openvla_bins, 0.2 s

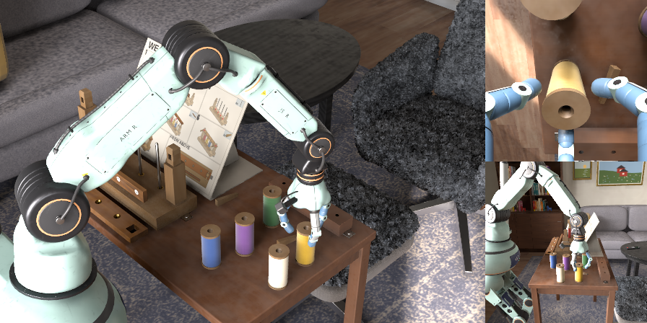R 146 157 1745, 0 82 58, -24 -56 79, 58, tips 0 -37 147, 32 19 146, -32 19 146. Base. Camera 1229, 0 -82 -58

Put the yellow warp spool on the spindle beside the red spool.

128 130 129 128 128 128 105 128 128 128 128 128 128 128 128 128 128 128 128
